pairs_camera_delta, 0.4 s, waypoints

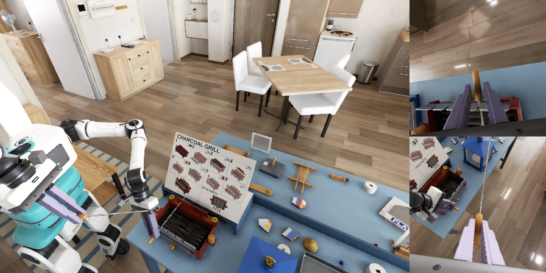R -351 220 590, 48 72 49, -11 61 -79, 13. L -211 401 883, 21 95 23, -78 2 62, 26. Base. Camera 984, -3 -79 -61

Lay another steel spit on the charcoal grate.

R: position x=+0 y=+0 z=+0 grip=-13 | L: position x=-6 y=-48 z=-26 | base forward=+0 left=+0 turn_left=+0.0
